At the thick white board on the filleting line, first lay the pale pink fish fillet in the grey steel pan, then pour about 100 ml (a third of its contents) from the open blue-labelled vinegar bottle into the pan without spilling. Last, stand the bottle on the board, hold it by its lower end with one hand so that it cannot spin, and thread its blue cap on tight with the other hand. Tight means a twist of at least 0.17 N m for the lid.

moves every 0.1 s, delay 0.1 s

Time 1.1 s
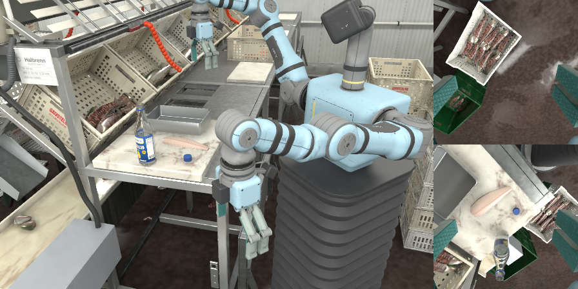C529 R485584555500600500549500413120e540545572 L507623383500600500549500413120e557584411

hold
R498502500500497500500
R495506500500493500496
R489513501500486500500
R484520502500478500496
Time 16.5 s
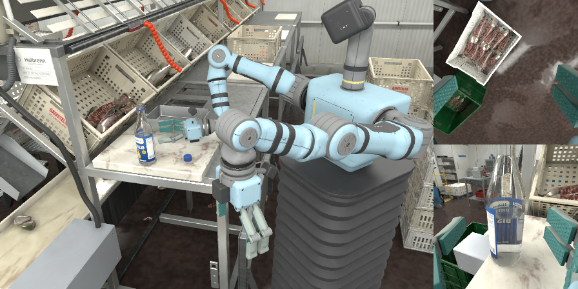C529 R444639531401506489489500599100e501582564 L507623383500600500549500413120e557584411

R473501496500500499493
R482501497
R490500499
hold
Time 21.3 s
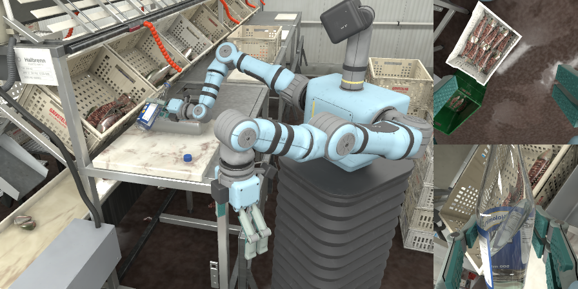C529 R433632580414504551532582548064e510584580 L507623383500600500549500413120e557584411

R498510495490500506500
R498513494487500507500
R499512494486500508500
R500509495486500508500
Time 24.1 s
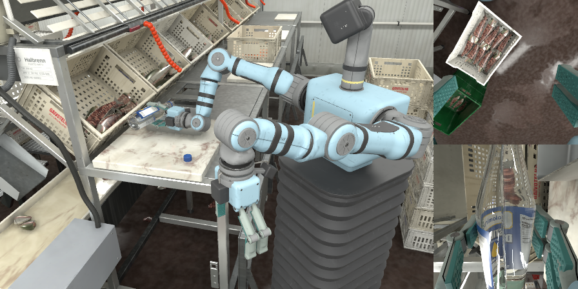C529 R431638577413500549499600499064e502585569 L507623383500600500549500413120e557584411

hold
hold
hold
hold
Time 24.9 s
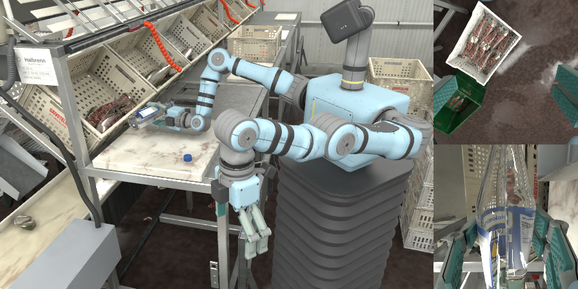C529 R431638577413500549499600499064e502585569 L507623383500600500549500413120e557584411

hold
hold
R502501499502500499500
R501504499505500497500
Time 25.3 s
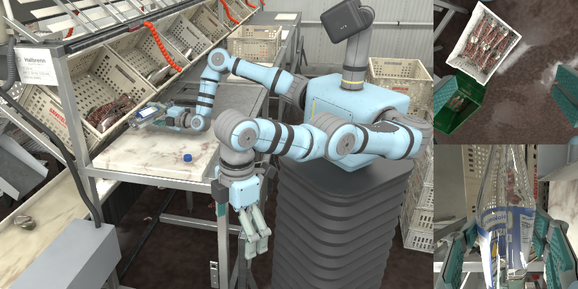C529 R431638577413500549499600499064e502585569 L507623383500600500549500413120e557584411

R501504499508500495500
R501502499510500494500
R502499500512500493500
R503496501513500493500
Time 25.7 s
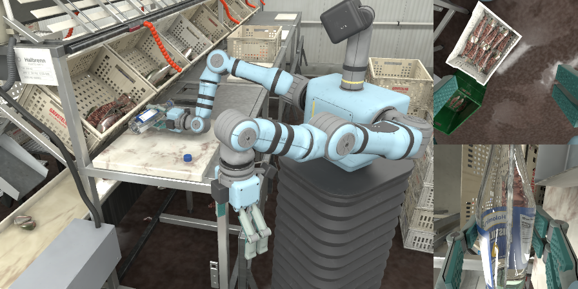C529 R431640577413501550507599510064e501586567 L507623383500600500549500413120e557584411

R503493501513500493500
R503490503512500493500
R504486504512500493500
R505483504512500494500
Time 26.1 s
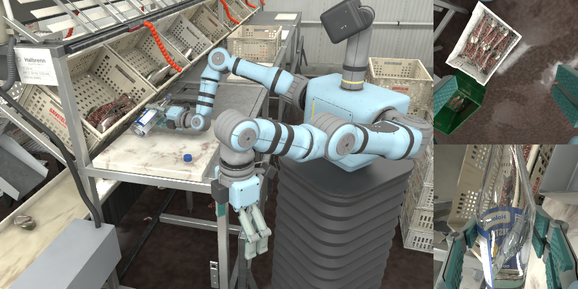C529 R431639578413503550520593530064e503585570 L507623383500600500549500413120e557584411

R504484505511500495500
R504485504510499496500
R503489503506499498500
R502494501503500500500
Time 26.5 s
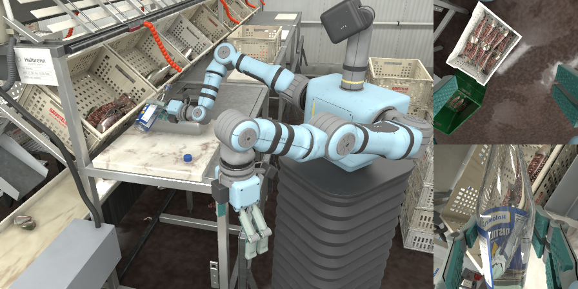C529 R433633580414504550530584545064e509584579 L507623383500600500549500413120e557584411

R501497500
hold
hold
hold
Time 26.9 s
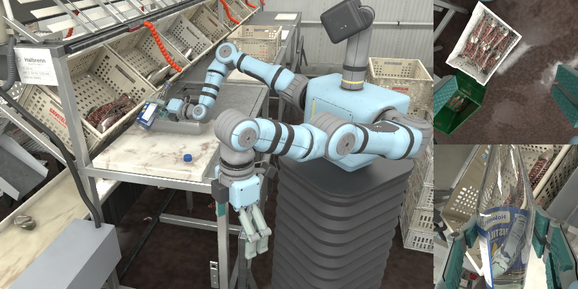C529 R433632580414503550531582548064e510584580 L507623383500600500549500413120e557584411

hold
hold
hold
hold
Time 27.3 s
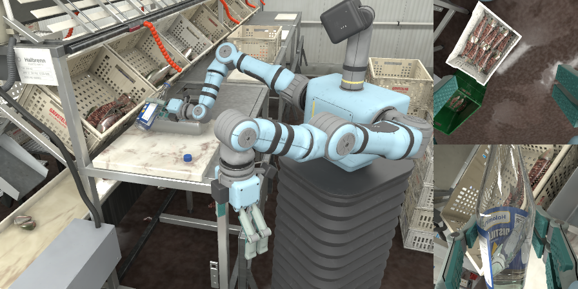C529 R433632580414503550531582548064e510584580 L507623383500600500549500413120e557584411

hold
hold
hold
hold
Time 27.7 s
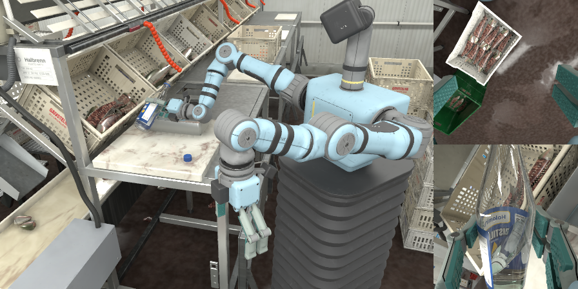C529 R433632580414503550531582548064e510584580 L507623383500600500549500413120e557584411

hold
R499494493501497501500 L496501504502498503500
R496489484502493503500 L488503511504496505500
R492484472503488505500 L478505520508494509500e495513502
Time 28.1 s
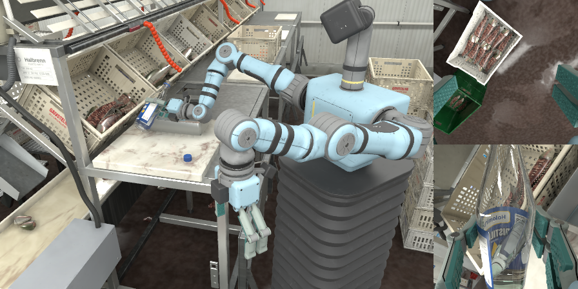C529 R433631579413503549530582549064e510584580 L506623384499600501550502413120e557585411

R490480462505483506500 L471506527512492512500e495520502
R491477455506480507500 L467505533515490514500
R495477452507480508500 L467502537517489513500
R499477450508479508500 L468498542520490513500
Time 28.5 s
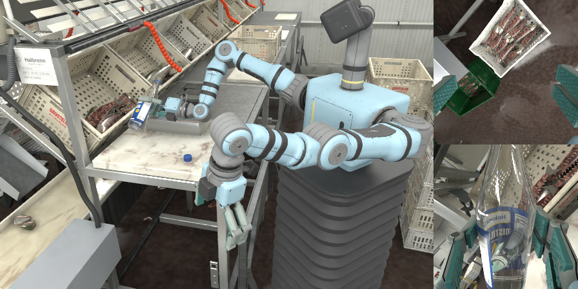C529 R428624564404493528511580559064e509582578 L494626396483597516558523422120e554592413

R503478449508478508500 L472495544523490512500
R507479449508478508500 L477492546525491510500
R511480449508479508500 L481489547526493508500
R514482450508479508500 L488488544526494505500
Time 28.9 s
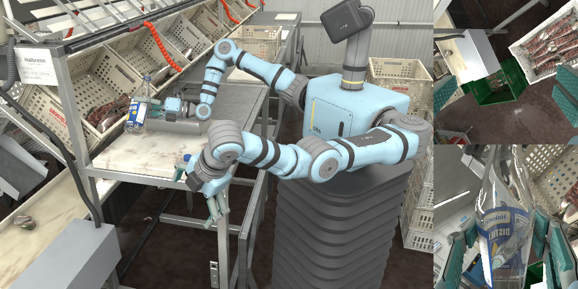C529 R428615542402481496483572568064e508579575 L482624416465584541563553444120e552601415

R518483450508479508500 L494490541527495501500
R522486451509479508500 L501498537527498495500
R525487453509479508500 L506506531525499490500
R529489453509479509500 L510510528524500487500
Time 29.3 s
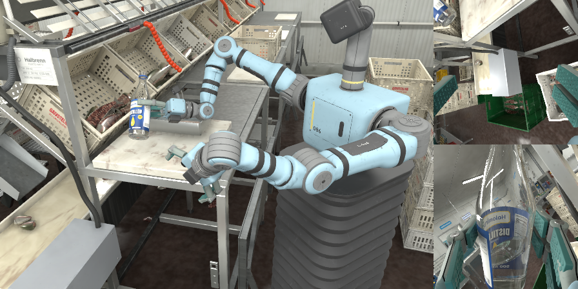C529 R434608521411474464455560567064e508576572 L479621434461565566567569472120e551610417

R532491456510479509500 L512512525523501485500
R535494458510479509500 L513512523522501483500
R538495461510479509500 L514510522522502482500
R540498464509479509500 L514507520522502482500
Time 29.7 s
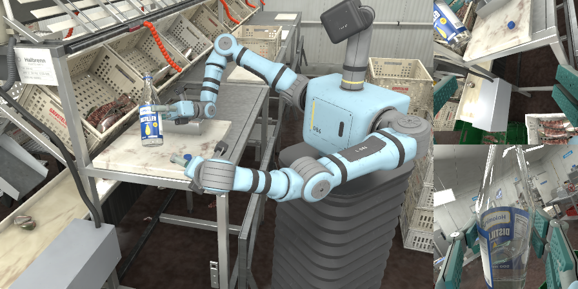C529 R446605501430472435430543557064e508573569 L483626445473547584582557494120e551616419

R542500467509479510500 L514506518521502482500
R542502471510480510500 L513505516520502482500
R545504473510480510500 L512504515521502482500
R545506478510480510500 L511502512519502483500
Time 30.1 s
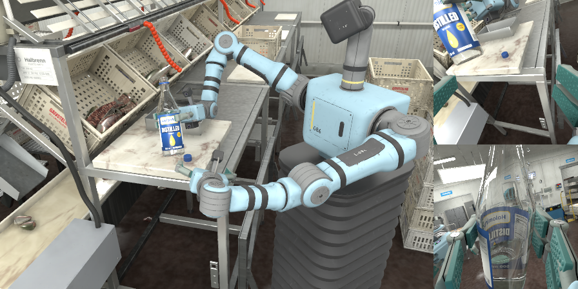C529 R463605486457476413411525538064e508571566 L488629453486524596595531506120e552621420

R546508481510480511500 L511501510517503484500
R544510486509481511500 L509500507513502487500
R541510490508483509500 L506500504509501492500
R531508493506487507500 L503500502505501497500
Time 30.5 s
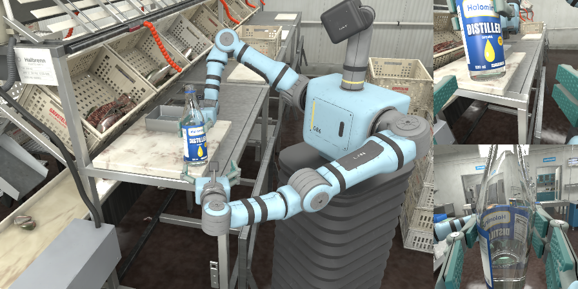C529 R482609477486486402401507513064e508568564 L492630457492503600600505508120e553626422

R520505496504491505500 L502500501
R510502499
R504500500
hold
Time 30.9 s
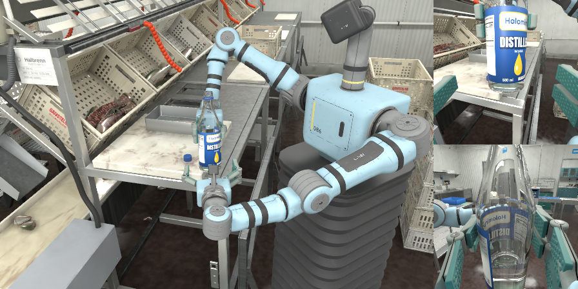C529 R491612474500493400400499500064e508567562 L492630457493499600600502507120e553627422

hold
hold
R501498500500500500500
R502498500 L502499500
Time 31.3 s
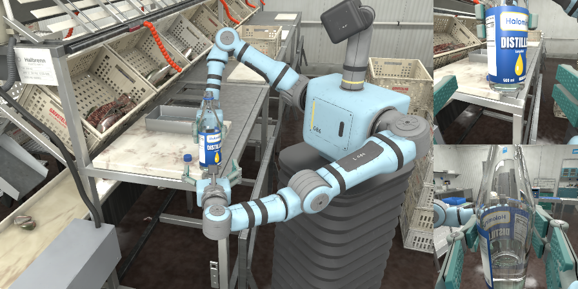C529 R491612474501493400400499500064e508567562 L492630458493499600600502507120e553627422

R502498500
hold
hold
L501500506500500500494
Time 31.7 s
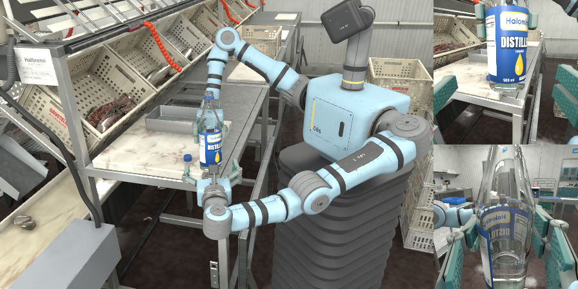C529 R492612474501493400400499500064e508567562 L493630458493499600600502507120e553627422

L500500512500500500480
L499499522
L498499529500500500476
L498499530
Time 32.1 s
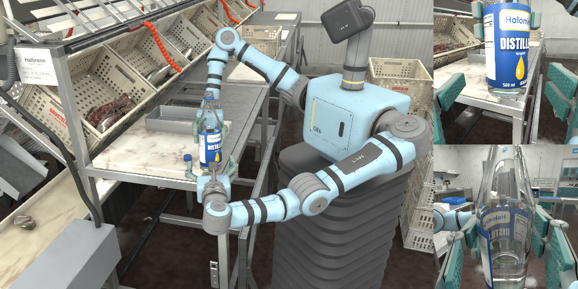C529 R492612474501493400400499499064e508567562 L492629463493499600600502507100e553631426

L499499526500500500493
L500499518
L500499510
hold
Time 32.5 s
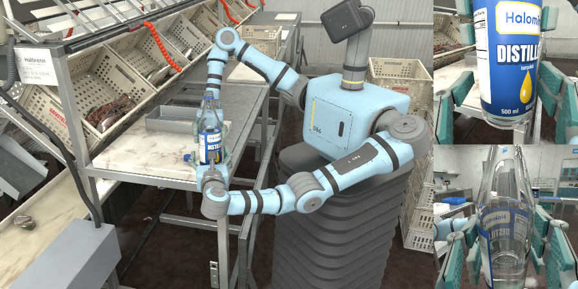C529 R492612475501493400400499500064e508567562 L491629474493500600600502507085e553636433

hold
L501500499501500500460
L501500500500500500460
L501500501500500500460
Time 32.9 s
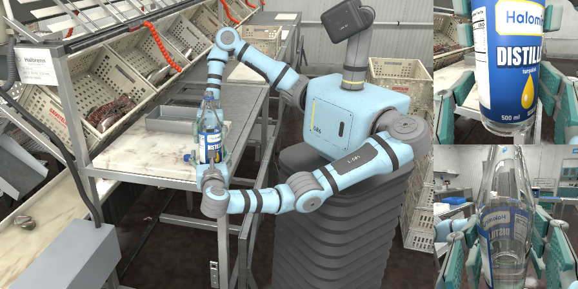C529 R492612474501493400400499500064e508567562 L491629475493499600600501507077e553636434

R503498500500499499500 L500499501500499500460
L501499500500500500490
L501500500500500500490
L500500500500500500490
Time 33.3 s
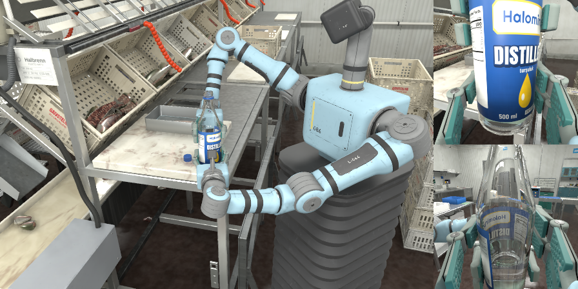C529 R491612475501493400400499499064e508567562 L492629475493499600600502507064e553636434

R502499500
hold
hold
hold
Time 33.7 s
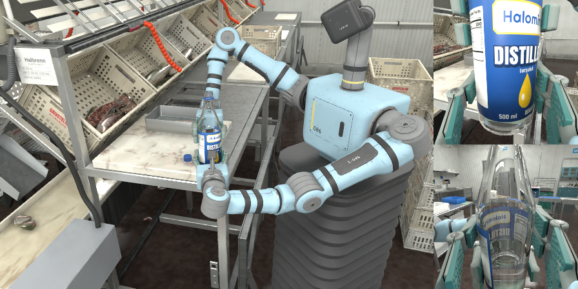C529 R491612474501493400400499500064e508567562 L492629475493499600600502507064e553636434

R503499500500500499540
R503499500500500499540
R502499500500499499540
R501500500
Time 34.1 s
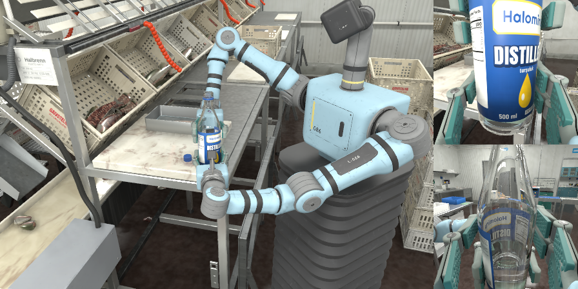C529 R492612474500493400400499500077e508567563 L491630475493499600600501507064e553636434

R501500500500500500500
hold
R501500503
R501500508
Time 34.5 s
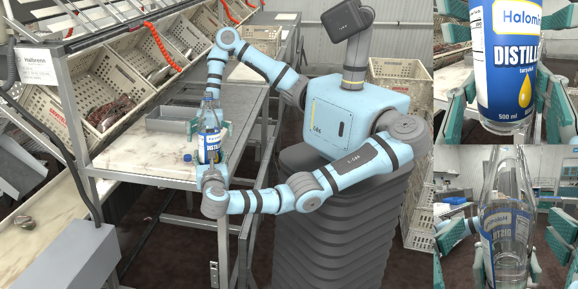C529 R492612474501493400400500499105e508567562 L491630475493499600600501507064e553636434

R501500515
R501500522
R501500525
R501500525500499500500
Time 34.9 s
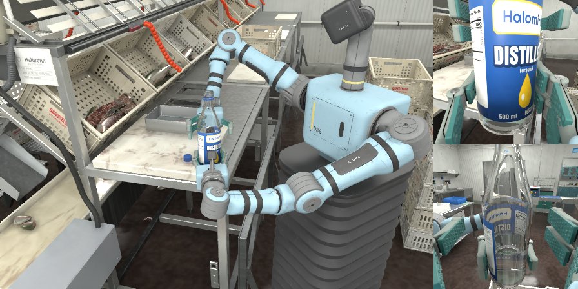C529 R492612480501493400400500500105e511572574 L491630475493499600600502507064e553636434

R501500520
R500501515
R500501510
R500500505
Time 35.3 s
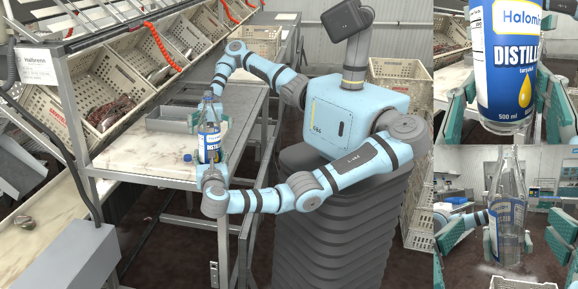C529 R492613490501493400400500499105e519587591 L491630475493499600600502507064e553636434

R500499502500501501500
hold
R501500501500500500500
R501500500
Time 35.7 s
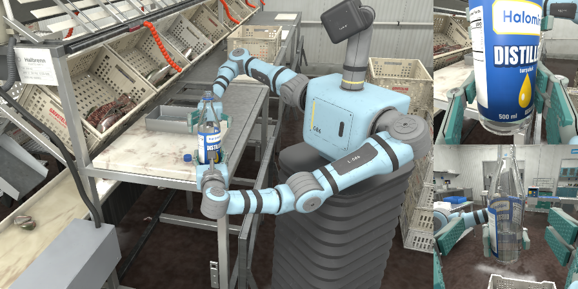C529 R491613491500493400400499500105e521593595 L491630475493499600600502507064e553636434

hold
hold
hold
R500500500
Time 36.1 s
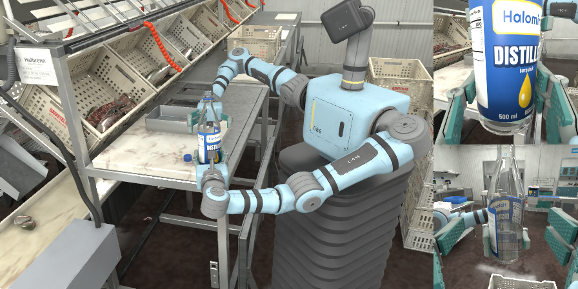C529 R491613491501493400400500499105e521592595 L491630475493499600600502507064e553636434

R493504500503503502500
R481512500508509506500
R467522501514515510500
R454533506521519513500
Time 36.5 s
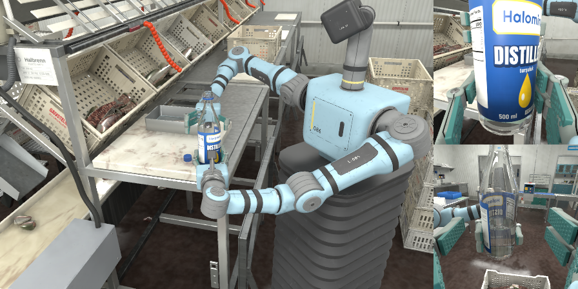C529 R487615491495499400400496505105e521591594 L491630475493499600600502507064e553636434

R444542515530521515500
R438548528539521516500
R443551542547518514500
R457550554553513510500
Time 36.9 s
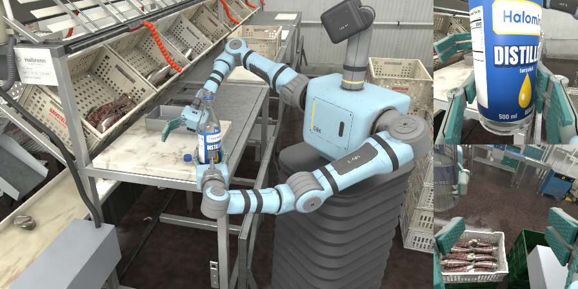C529 R464632498465534413408469525105e517581588 L491630475493499600600502507064e553636434

R475542561555506504500e495470472 Le500500500
R495530561552498496500 L502498500
R517524555550491485500
R525504540539489481500
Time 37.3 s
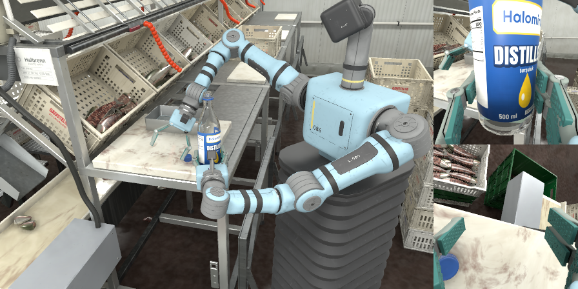C529 R453652522456581460412452500105e515571578 L491630475493499600600501507064e553636434

R528493524527489480500
R528488511517490480500
R526487502510491483500
R520489498505493487500
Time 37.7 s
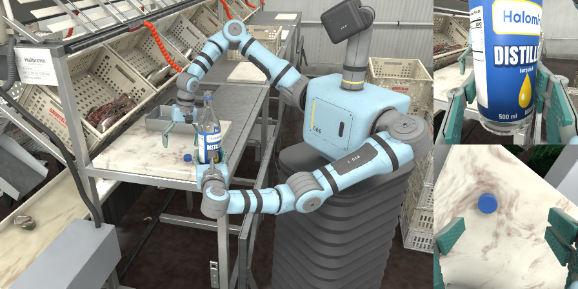C529 R464651534486599493406484470105e514561566 L491629475493499600600502507064e553636434

R512493499502496492500
R505497500501498496500
hold
hold
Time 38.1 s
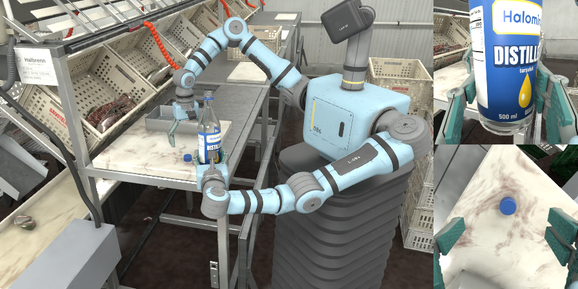C529 R469648533498600497407497463105e514559561 L491629475493499600600502507064e553636434

hold
R501503499500500500491
R500506499501500500471
R500511498
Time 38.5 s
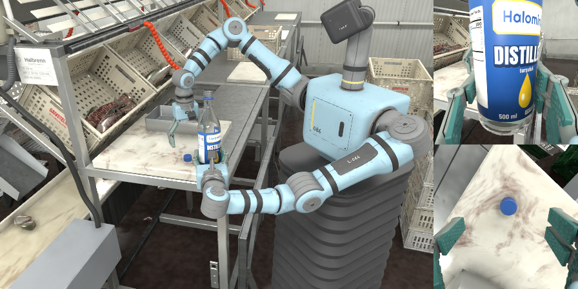C529 R469649533499600497407498463105e513559561 L491630475493499600600502507064e553636434

R499516497501500500460
R499518497502500500460
R499518498501500500460
R500517499500500500460
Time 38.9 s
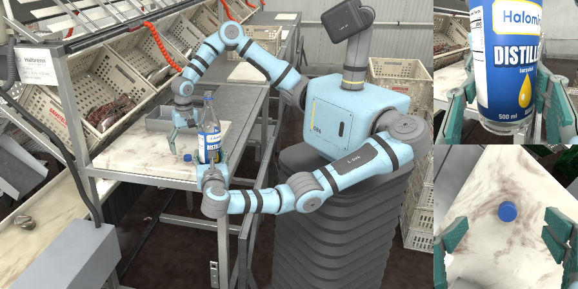C529 R468655532500600499407500463091e510561556 L491630475493499600600502507064e553636434

R501515500500500500476
R501511500
R501506500
hold
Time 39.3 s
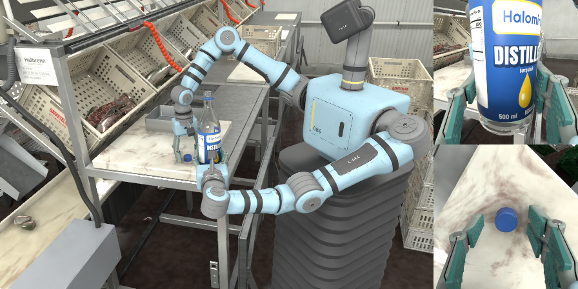C529 R468662532500600500407500463053e507564554 L491630475493499600600502507064e553636434

R501500500
hold
R501500500500500500460
R501500500500500500460
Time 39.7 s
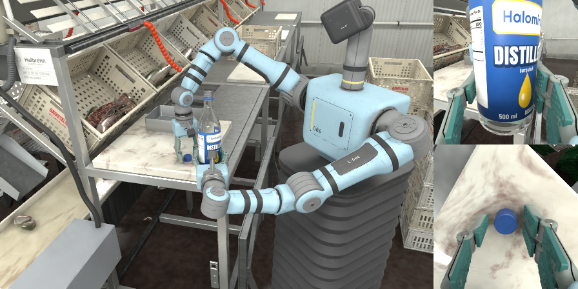C529 R468663532500600500407500463048e507565554 L491630475493499600600502507064e553636434

R501499500500500500460
R501499500500500500469
hold
hold
